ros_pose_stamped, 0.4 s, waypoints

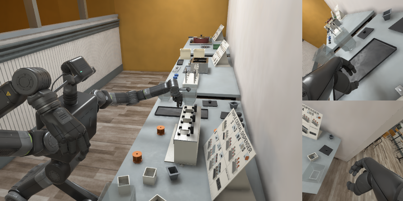R 349 -419 451, -11 4 -99, 96 -25 -12, 23, tips 15 28 124, 23 66 125, 6 66 125, -10 40 66, -22 39 59. L 487 667 107, 0 0 -100, -10 -100 0, 23, tips 15 -28 125, 24 -66 126, 6 -65 125, -10 -40 66, -22 -39 60. Base. Camera 701 -876 831, -24 88 -40, 97 25 -4
right_pose: {position: {x: 0.3492, y: -0.4187, z: 0.4514}, orientation: {x: -0.789, y: -0.612, z: 0.030, w: 0.051}}
right_gripper: {position: 0.0232}
right_thumb: {thumb_x: 0.0149, thumb_y: 0.0276, thumb_z: 0.1240}
right_index: {index_x: 0.0234, index_y: 0.0662, index_z: 0.1254}
right_middle: {middle_x: 0.0062, middle_y: 0.0656, middle_z: 0.1254}
right_ring: {ring_x: -0.0100, ring_y: 0.0400, ring_z: 0.0659}
right_little: {little_x: -0.0217, little_y: 0.0395, little_z: 0.0591}
left_pose: {position: {x: 0.4868, y: 0.6674, z: 0.1067}, orientation: {x: 0.999, y: -0.050, z: 0.000, w: 0.002}}
left_gripper: {position: 0.0226}
left_thumb: {thumb_x: 0.0152, thumb_y: -0.0279, thumb_z: 0.1245}
left_index: {index_x: 0.0238, index_y: -0.0657, index_z: 0.1255}
left_middle: {middle_x: 0.0058, middle_y: -0.0653, middle_z: 0.1254}
left_ring: {ring_x: -0.0100, ring_y: -0.0400, ring_z: 0.0659}
left_little: {little_x: -0.0216, little_y: -0.0391, little_z: 0.0601}
base: {forward: 0.0000, left: 0.0000, turn_left: 0.000}

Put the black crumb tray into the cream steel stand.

right_pose: {position: {x: 0.3498, y: -0.4186, z: 0.4512}, orientation: {x: -0.789, y: -0.612, z: 0.030, w: 0.051}}
right_thumb: {thumb_x: 0.0154, thumb_y: 0.0273, thumb_z: 0.1238}
right_middle: {middle_x: 0.0062, middle_y: 0.0656, middle_z: 0.1253}
right_ring: {ring_x: -0.0100, ring_y: 0.0400, ring_z: 0.0657}
right_little: {little_x: -0.0217, little_y: 0.0396, little_z: 0.0591}
left_pose: {position: {x: 0.4950, y: 0.6860, z: 0.0559}, orientation: {x: 1.000, y: 0.008, z: 0.000, w: 0.002}}
left_gripper: {position: 0.0227}
left_thumb: {thumb_x: 0.0151, thumb_y: -0.0278, thumb_z: 0.1245}
left_index: {index_x: 0.0238, index_y: -0.0659, index_z: 0.1251}
left_middle: {middle_x: 0.0058, middle_y: -0.0649, middle_z: 0.1249}
left_ring: {ring_x: -0.0100, ring_y: -0.0400, ring_z: 0.0656}
left_little: {little_x: -0.0213, little_y: -0.0387, little_z: 0.0599}
base: {forward: 0.0000, left: 0.0001, turn_left: 0.000}
